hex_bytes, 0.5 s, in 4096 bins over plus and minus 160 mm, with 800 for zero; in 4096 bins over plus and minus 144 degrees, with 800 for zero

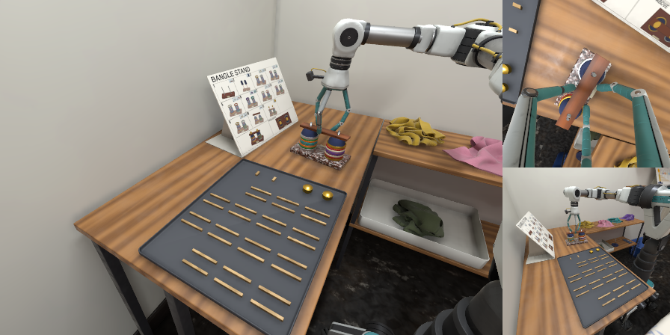R 258 376 803, -5 100 4, 63 0 77, 49, tips 0 -32 199, 26 16 199, -26 16 200. Camera 485, 1 56 83, 100 -1 0

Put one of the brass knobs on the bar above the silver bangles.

72854A6AE8027F3752B738008008008118038087F27F87F7
